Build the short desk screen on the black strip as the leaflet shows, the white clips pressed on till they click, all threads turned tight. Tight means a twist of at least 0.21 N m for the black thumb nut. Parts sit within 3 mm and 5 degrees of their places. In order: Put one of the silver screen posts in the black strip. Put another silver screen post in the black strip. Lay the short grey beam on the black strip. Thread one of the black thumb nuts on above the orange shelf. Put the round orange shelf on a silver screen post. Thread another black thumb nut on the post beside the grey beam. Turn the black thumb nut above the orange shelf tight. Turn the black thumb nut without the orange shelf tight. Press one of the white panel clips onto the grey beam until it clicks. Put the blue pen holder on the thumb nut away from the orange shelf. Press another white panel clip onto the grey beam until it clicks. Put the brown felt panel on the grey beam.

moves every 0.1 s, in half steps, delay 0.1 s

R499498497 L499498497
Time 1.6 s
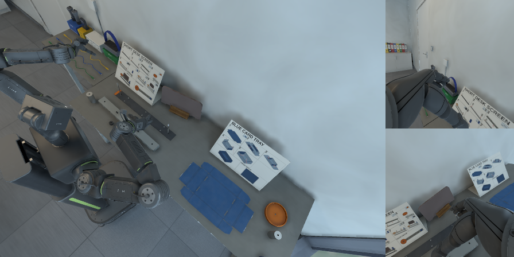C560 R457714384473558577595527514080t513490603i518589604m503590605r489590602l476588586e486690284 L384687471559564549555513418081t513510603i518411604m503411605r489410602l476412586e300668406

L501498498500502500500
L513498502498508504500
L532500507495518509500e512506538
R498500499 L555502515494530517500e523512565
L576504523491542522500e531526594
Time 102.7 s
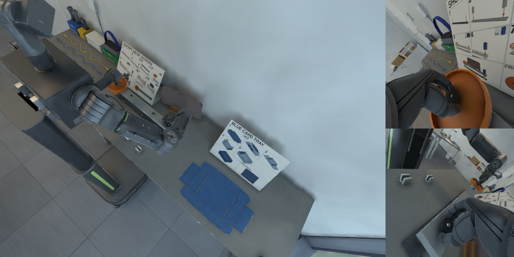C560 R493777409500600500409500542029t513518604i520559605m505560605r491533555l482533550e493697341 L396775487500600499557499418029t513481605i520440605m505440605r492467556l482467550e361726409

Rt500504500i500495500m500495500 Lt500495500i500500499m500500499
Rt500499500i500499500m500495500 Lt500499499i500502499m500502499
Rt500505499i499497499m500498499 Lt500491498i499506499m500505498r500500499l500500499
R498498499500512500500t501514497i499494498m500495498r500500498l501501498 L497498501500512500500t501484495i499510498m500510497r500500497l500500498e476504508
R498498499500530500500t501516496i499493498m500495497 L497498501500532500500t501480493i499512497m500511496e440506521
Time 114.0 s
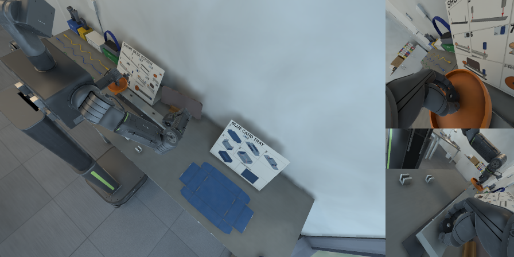C560 R493777409500600500410500543027t513517604i520558605m506556606r492534556l482533550e492698341 L396776488500600499556499417024t513478604i520442605m505442605r492466555l482467550e361726409

R499500497500580500500t501517496i499491498m499493497 L497498501501578498500t501485496i499509498m500508497l501500498e377504539
R496500498501610498500t501512498i499493499r500500497 L496498500501610498500t501484495m500508497r500500498l501500498e348494553
R497500496501628498500t502513497i499493498l501500498 L496498498499628497500t502482494i499509498m500509497r500500498
R496498500503632499500t503516496i499491498m500491497r500500498e468502421 L498498499501634498500t502479493i499510497m500510496r500500498l500500498
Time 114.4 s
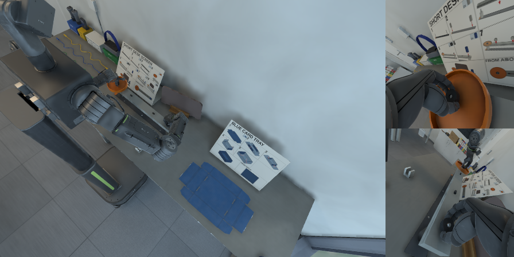C560 R493777409500600499432501573023t511521604i520556605m505557605r492534553l482533548e491696333 L396776488500600500523500403023t513478604i520443605m505443605r492467552l483467547e344727414

R493498501504632502500t504518495i499490497m500489496r500500498l500500498e430542426 L499498497501636498500m500509497r500500498l500500498e359448601
R494498504504634502500r500500498l500500498 L501498498501638498500r500500498
R496498503504638500500m500490496r500500498 L502498496499640497500r500499498l500499498
R500498500502644496500t508520494i499494498r500500498l500500498 L502498496497642496500
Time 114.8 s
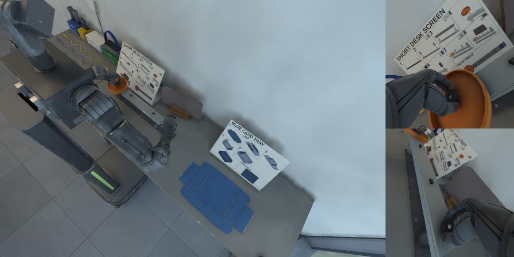C560 R492777409499600499510501600022t508520604i520553604m505556605r492533551l482533546e483700321 L396776487499600500439500421022t511478604i521445605m505443605r492467549l482467545e320719430

R502498496502646496500 L496498498497640496500t506479493i498506498m500510496
R504498493499644497500 L492498503497634496500t508478493i499503499r500499499l500499499e503390654
R502500492498642499500r500501499l500501499e333574595 L490498511498630499500
R499500493498642499500e378550613 L495496509499634497500
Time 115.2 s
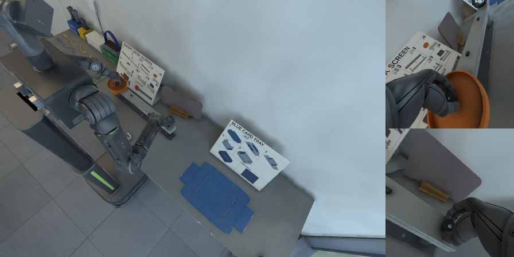C560 R493777409499600501579500561022t512521604i520554604m505557605r492533549l482533544e452719323 L396776487499600499401499490020t515477604i520447604m505442605r492465548l482466543e312700459

R498498495499644497500t503518495i498492498r500501499 L500496504500640496500t498481494i499506499m500511496r499499499
R499498497497646496500e400520662 L502496501498646495500t495483495m500512496
R496498498496620498500e405504660 L504496502498622495500e589508536
R494498499496576500500 L504496500497578496500t494482494
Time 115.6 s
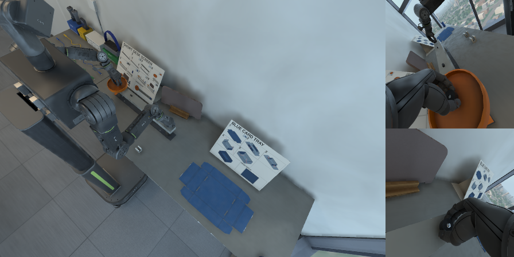C560 R493777409500600501599500483022t515520604i520555605m505555605r492534548l482534543e432726343 L395776487500600500423499564020t518476604i520445605m504442605r491464547l482465543e322698469

R492498498497534501500t500519495m500492497r499501499l500501499 L504496500
hold
Rt500517495i498490497m500489496 Lt493482493r500499500
hold
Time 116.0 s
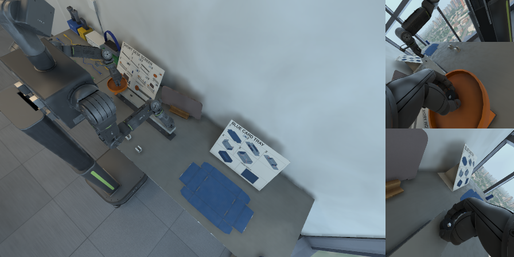C560 R493777409500600500592500461022t515522604i520556605m505557605r491535547l482535543e424726357 L395776487500600499440501580020t517476604i520445605m504442605r491464547l482465543e330698472

R496500498t499512497i499491498m500491497r500501500 Lt494486496i499505499m501509497
Rt500504499i500497499m500497499 Lt499495499i500501500m500503499r500501500
R496500498500492500500t500499500i500501500m500501500r500499500 L504498500501492498500t501500500i500499500m499500500
R497500496500456500500t500499500m500501500r500499500e528506440 L504498500502456501500t501500500i500498500m499499500
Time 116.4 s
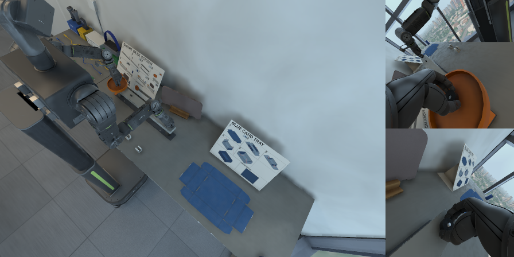C560 R493777409501600500592500461023t515522604i520557605m505558606r491536547l482535543e424726357 L395776487500600499440501580021t516477604i521445605m505442605r491464547l482465543e330698472

R497500496499414502500t500498500i500502500m500501500 L503498499502414501500t500501500i500498500m500498500
R497500496499384502500t500498500i500502500m500502500e572496362 L502498496500384500500t499502500i500498500m500497500
R497500496499370502500t500496500i500504500m500504500 L499498497500370500500t499505500i499497500m500496500r500500501l500500501
R497500496500368500500t500496500 L500498496500370500500t497505500i499496500m501497500r500502502l501502502e432496461
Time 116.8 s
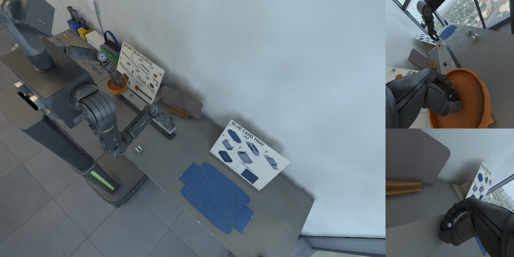C560 R493777409500600500600500507028t515519604i520560605m505561606r491535547l482535543e430727344 L396776488499600500410499544027t517480605i521441605m504439606r491465547l482465543e322697469

R499500497502368501500t499497500m500501500r500498502l500500502 L504496496499372497500t497503500m501499500r500501505l500501504e446526434
R498500499502368501500t498499500r500499505l501498503 L509496496500372496500t497501500i499498500l500501503
R498498499501368503500r500500504l501498505 L508496497502370496500t498500500i500499500r500500503
R499498497501366503500r500500503l500499503 L501496503503364499500r500500502l500500501
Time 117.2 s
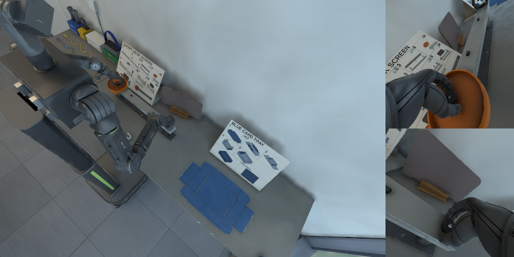C560 R492777409501600500567500574034t514516604i520562605m505563606r491533551l482533545e451720323 L396776487499600498404499472034t514484605i520437605m505437606r492466552l482467547e312700460

R499500493501366503500r500500502 L495496506504362500500r500500502l501500501
R505500489499372502500l500500501 L490498506504364502500l501500501
R512500486499378502500r500500502l500500501e622408551 L489500504503368504500r500500502l500500501
R514498489500380500500l501500501 L491502500501370503500l500500501e624562388
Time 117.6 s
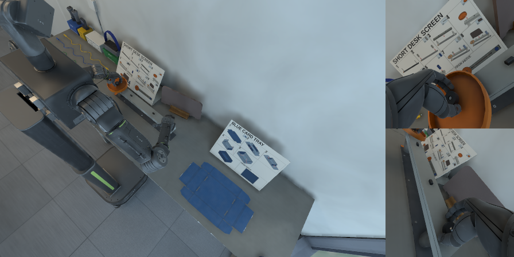C560 R491778409500600499496501600034t513516604i520562605m505562606r492534553l482533548e482701321 L397776488501600498450499413034t513484605i520437605m505437606r492466554l482467548e318717434

R508494497502374501500r500500502l501500501 L494500499501368503500l500500501e632544421
R501494503504368502500l500500501 L496498498501366503500l500500501e652530436
R496494504503366504500m500501500l500500502 L497496501501366503500e693514425
R496494504503394504500 L500498496500396504500l501500501e676500432
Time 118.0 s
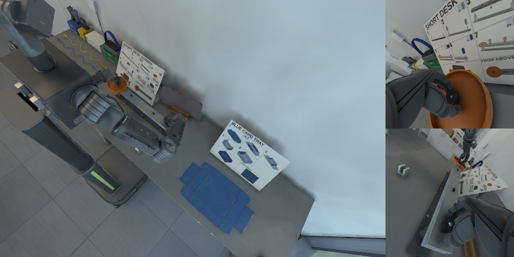C560 R493778408502600499431502573034t513516604i520562605m505562606r492534555l482533549e491696331 L396776488502600499524499403034t513484605i520437605m505437606r492466555l482467549e339726418

R498494504501436503500 L500502491498438504500
hold
hold
hold
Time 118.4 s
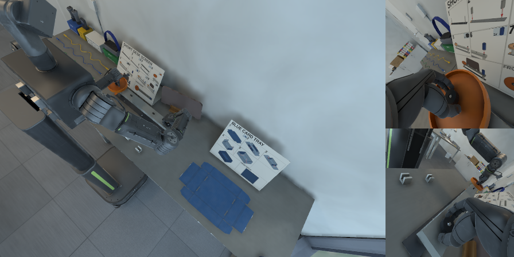C560 R493777409500600500409500542034t513516604i520562605m505563606r492534555l482533550e492698341 L397776488501600499557499418034t513484605i520437605m505437606r492466555l482467550e360726409

hold
Rt500504500i500496500m500496500 Lt500496500i500504500m500505500
Rt500505500i500495500m500494500 Lt500495500i500505500m500506500
Rt500505500i500495500 Lt500495500i500505500m500506500
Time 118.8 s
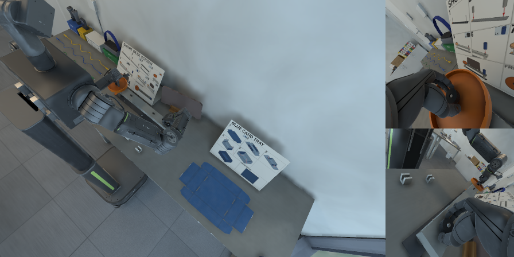C560 R493777409500600500409500542033t513517604i520562605m505562606r492534555l482533550e492698341 L396776487501600499557499418032t513483605i520438605m505438606r492466555l482467550e361726409

R496498498t499500500i500494500m500494500 Lt500495500i500505500m500501500
Ri500494500m500497500 Lt499498500i499500500
R496498498500504500500t500504499i499498499m500498499 L496500498500504500500t500493498i499504499m500506498
R498498499500520500500t501514497i499496498m500495497r500500498l500500498 L498500499500520500500t501487496i499507498m500509497r500500497l500500498e465504511
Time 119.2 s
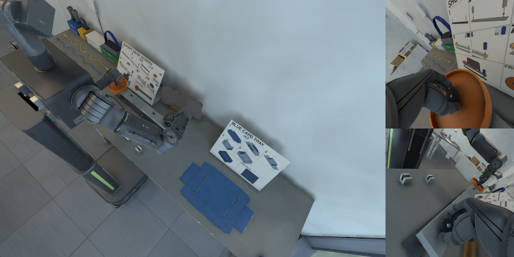C560 R493777409500600500409500542026t513518605i521555606m505556606r492534555l482533550e492698341 L396776488501600499557499418026t513479605i520441606m505441606r492466555l482467550e361726409

R498498499500542500500t502521494i499493497m500492496 L498498499502542501500t501486496i499508498m500509497e427506524
R498498499500578500500t502522493i499491497m500490496r500500497l501500498 L498498499500578500500t501486496i499508498m500509497e378504541
R496498498498610499500i498490497l501501498 L496498498501610498500t501485496i499508498r500500498l501500498
R496498498499628497500t503520494r500500498 L496500498499628497500t501483495i499508498m500510496r500500498
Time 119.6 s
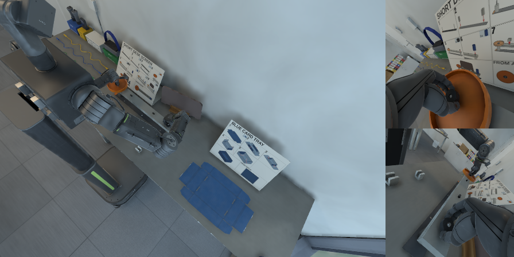C560 R493777409500600499425501566022t512521604i521556605m506557605r492534553l482533548e492697336 L396776488500600500531500405023t513478604i520443605m505443606r492466553l482467548e351727412

R496498500501632498500m499489496r500500498l500500498e470500422 L496498498499634497500t501480494i499510498m500511496r500500498l500500498
R493498501504630500500t504519494r500500498l500500498e432538425 L499498497501634498500t501479493r500500498l500500498
R494498504506630501500 L501498498501634498500r500500498
R496496503504634500500t505520494r500500498l500500498 L502498496499636497500r500500498l500499498
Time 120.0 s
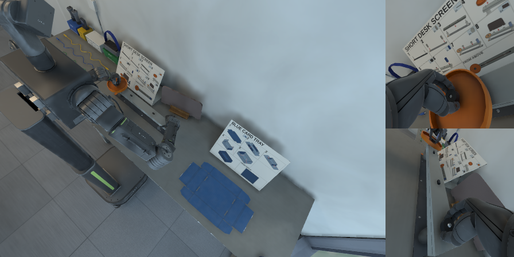C560 R492777409500600498490502600022t510521604i520555605m505556605r492534551l482533546e487697324 L396776488499600500456500410022t513478604i520444605m505443605r492466550l482467545e325722424

R500496500504642497500 L502498496497638496500
R502496496502644496500t509522494i499494499r500501498l500501498 L496498498497636496500
R503498495502640496500 L493498501499630497500t507478493i499504498r500499499l500499499e502392651
R501500494499636497500e330576591 L490498506498626499500
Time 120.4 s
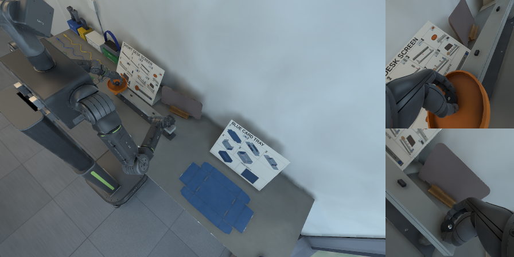C560 R492777409499600500564500577022t511520604i519554605m505557605r492534548l482534544e461715320 L397776486499600500405499469021t510479604i520448605m505443606r492466549l482466544e311705452

R498500495498638499500i499492497r500501499l500501499e376554607 L495498506499630497500
R497498496498642499500 L500496504499638497500
R499498497499646497500t501520494i499490497r500501499e403524655 L502496501498644495500t498482494i498509498m500513495r500499499
R496498498499628497500e401508665 L504496500497628496500
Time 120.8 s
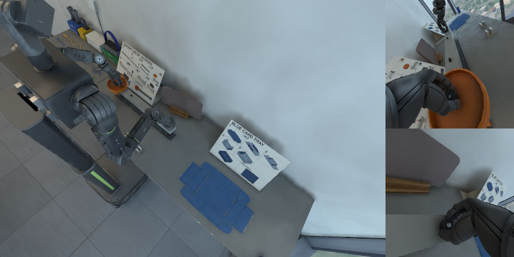C560 R493777409499600501600501508022t516521604i520556605m505556605r492535547l482535543e438725335 L395776487499600501410499543021t517476604i520443605m505442606r492466548l482465543e318697467

R494498499498586499500 L504496500497586496500
Lt496483494r499499499
L504496497
hold
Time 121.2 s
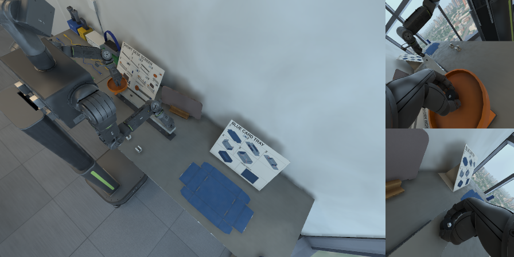C560 R493777409501600501592500462022t514522605i520556605m505557605r492535547l482535542e425726356 L395776488501600499439501579021t517476604i520444605m504443606r492464547l482465543e329698471

Lt495482494
Rt500517495i498491497m500490496 Lt495484495i499507498m500510496
Rt500507498i499496499m500496499 Lt498493498i500503499m500504498
R496500498499496502500t500499500i500501500m500501500 L504498500500498500500t501500500i500499500m500499500
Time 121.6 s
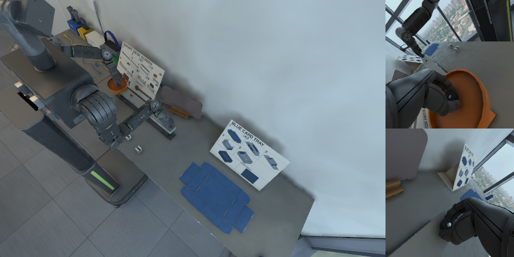C560 R493777409501600500592500461022t515522605i520556605m505557605r492535547l482535542e425726357 L395776487501600499440501580021t516477604i520444605m504443606r491464547l482465543e329698471

R498500499499464502500e524504454 L504498500500466500500t501501500e479492498
R498500499499424502500t500498500i500501500m500501500e544502404 L504498497502424501500t500501500i499498500m500499500
R499500497500388500500t500498500i500501500m500501500 L502498496501388503500t499502500i499498500m500498500
R497500496500372500500t500495500i500504500m500504500 L500498496501372503500t499504500i500497500m500496500r500500501
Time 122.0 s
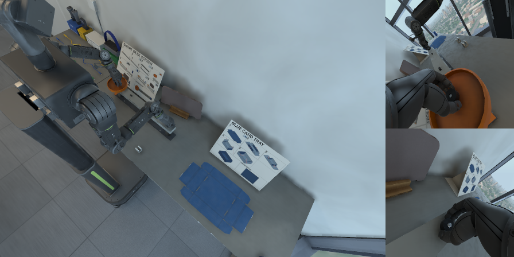C560 R493777409500600500597500477026t515520605i520558606m505559606r492535547l482535542e428727350 L396776488500600500427500569025t517479604i520441605m504441606r491464547l482465543e326697471

R496500496500368500500t499496500r500498502l500499501e607470364 L500498496500368500500t498505500i500496500m501496500l500501503e427494463
R497498496500370500500t498497500r500499505l500498504 L504496496499370497500t497503500m501498500r500502505e440522438
R498500499501370503500t498500500r500499504l501497504 L508496493500372496500r500501503l501502505
R500498500501368503500l501499505 L508496497503370495500t498500500i500501500r500501505e478592366
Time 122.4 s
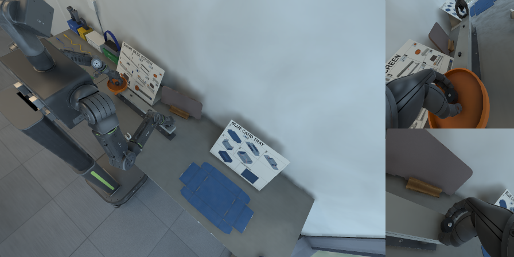C560 R492777409501600499582500557034t514516605i520562606m505563606r492534550l482534545e443723328 L395776487498600499400498493034t514484604i520437605m505437606r491465550l481466546e314696465

R498498499501366503500r500501503 L504496502504366497500i500501500l500500502
R498498495501366503500 L496496507504362500500r500501504l500500502
R503498490501372503500r500500503l500500502 L490498506504364502500r500500502
R512500486499380502500e631400546 L489498504504370502500
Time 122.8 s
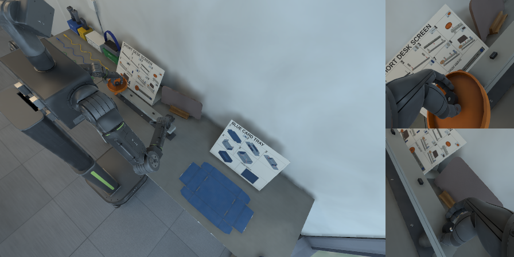C560 R491778410501600499518501598034t513516605i520562606m505563606r492535553l482533549e473707319 L397776487501600498432499427034t513484604i520438605m505437606r491466554l482467549e314712442

R515498488500382500500 L490500502501372503500r500500501
R510496494502378501500 L493500501501370503500
R502496501503370504500i499500500m500499500r500500501 L495500497501366503500
R498496504503366504500 L496498498501364503500
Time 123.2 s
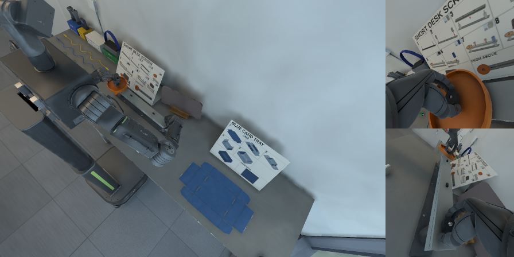C560 R493778408502600498451502587034t513516605i520562606m505563606r492534555l482533550e491695327 L396776488502600499498499400034t513484604i520438605m505437606r491466556l482467550e332725420

R497494505503384504500 L497498496501384503500e668498446
R496494504501424503500 L498500495500424504500
R496494503
hold
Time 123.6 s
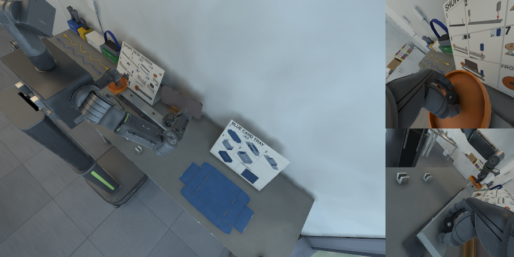C560 R493778409500600501410500544033t513516605i520562606m505562606r492534556l482533550e492698340 L397776488501600499555499416034t513484604i520438605m505437606r491466556l482467550e358726410

hold
hold
Rt500503500i500497500m500497500 Lt499499500i500502500m500503499
Rt500505500i500494500m500494500 Lt499496500i500505500m500506499
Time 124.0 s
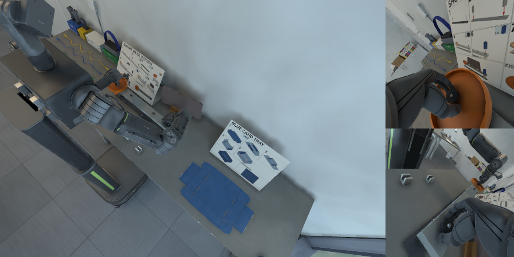C560 R493777408500600500409500542033t513516605i520562606m505562606r492534556l482533550e492698341 L396776487500600500557500418033t513484604i520438605m505437606r491466556l482467550e360726409

Rt500505500 Lt500496500i500505500m500505500
Rt500502500i500494500m500494500 Lt500496500i500503500m500504500
Rt499499500m500499500 Lt500497500i500499500m500499500
R498498499500504500500t500509498i500496499m500496498r500500499l500500499 L498498499501504498500t500501500i500501500m500501500
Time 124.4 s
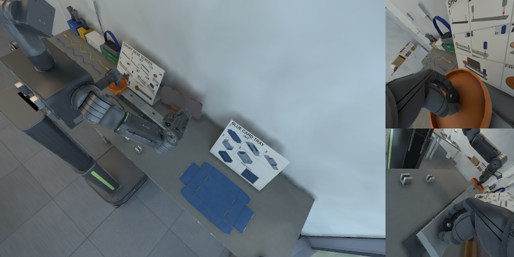C560 R493777409500600500409500542025t513519605i520557606m505557606r492534556l482533550e492698341 L396776487500600500557500418026t513480604i520441606m505442605r491466556l482467550e360726409

R498498499500520500500t501518495i499494497m500493496r500500497l500500498 L498498499501520498500t501494499i500506499m500505499r500500499e466504510
R498498499500542500500t502520494i499492497m500491496l501500498 L497498501501542498500t501486496i499510498m500509497r500500497l501500498e427508524
R498498499501578498500r500500498l501500498 L497500501500578500500t502480494i499512497m500511496e378504541
R496498498499610497500i499491498r500500498l501500498 L498500499500610500500
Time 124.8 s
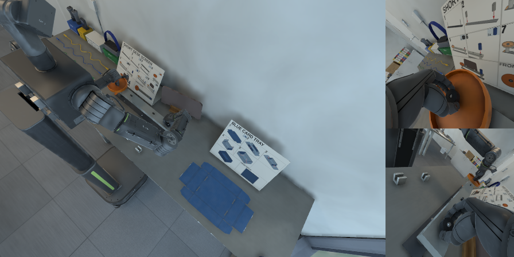C560 R493777409500600500416500555022t513521604i520556605m505557605r492534553l482533548e492697339 L396776488500600500545500411023t513478604i520442606m505443605r491466554l482467549e356726411

R496498498501628498500t502520494i498490497m500490496r500500498l500500498 L496500498498628499500t502480494r500500498l501500498
R496498500502630501500i498489497r499500498l500500498e475496425 L499500497499630497500i498510497r500500498
R493498501504626502500t503520494m500489496r499500498l500500498e440534429 L499498497499630497500r500500498l500500498
R494498504504626502500t504520494r500500498 L501498498499630497500
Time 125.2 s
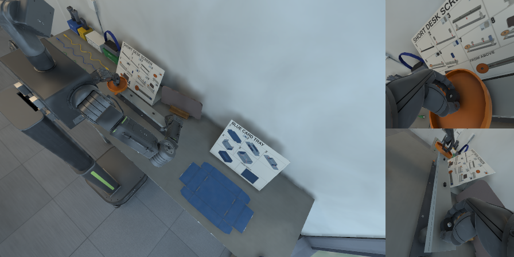C560 R493778409501600498472502596022t512521604i520556605m505557605r492534551l482533546e490695327 L396776488500600500476499403022t513478604i520443605m505443605r492467552l483467546e332724420

R496498503504632500500 L502498496499634497500r500500498l500500498
R499496502504640497500t508522493i499492497r500501498l500501499 L502498496499638497500
R502496496502644496500 L497498496497638496500
R503498495500640496500t510523493i499495498l500501499 L493498501497632496500t507479494i499505499r500499498l500499499
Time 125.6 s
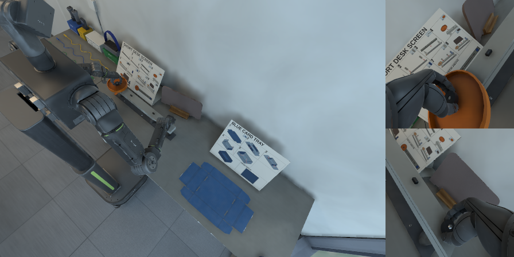C560 R492777409499600500545500589022t509520604i519553604m506556605r492534549l482534544e471709319 L397776487499600500414499449022t509480604i519447604m505443605r492467550l482467544e313711444

R502500492499636497500 L489500508499626497500
R499500493498638499500e367556607 L493500510501628498500t505478493m500511496
R498498495498642499500t504522493i499491498m499489496r500501499l500501499e398538625 L497498505499636497500t500480493i499506498r500499499l500499499
R499498497498646499500t501520493e411524650 L502498501498644495500t496483494i499509497
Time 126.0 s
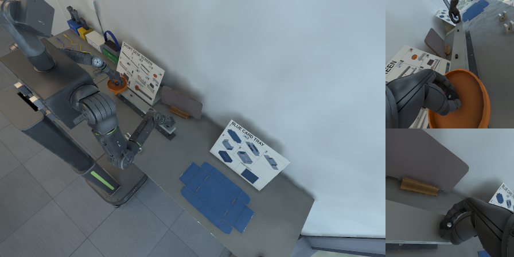C560 R493777409499600501592500540022t516522604i520556605m506557605r492535548l482534544e441724330 L396776487498600500401498512020t517476604i520444605m505442605r492466548l482466544e315696466

R498498499496632498500e402508666 L504496500497632496500
R494498499496590498500 L504496500497590496500
Rt499522493m500492497 L504496500498546499500
Lt495483494i499508498r500499499
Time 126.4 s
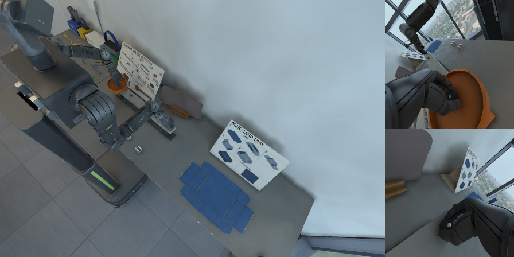C560 R493777409500600500593500464022t516521604i520556605m505556605r492536547l482535543e426727354 L395776488501600499437501578020t517476604i520445605m505442605r492465547l482465543e328698471

Rt500520494m500489496
hold
Rt500518495m499489496 Lt495484495i499506499m500511496
Rt500508498i499496499m500495498 Lt498493498i499503499m500505498
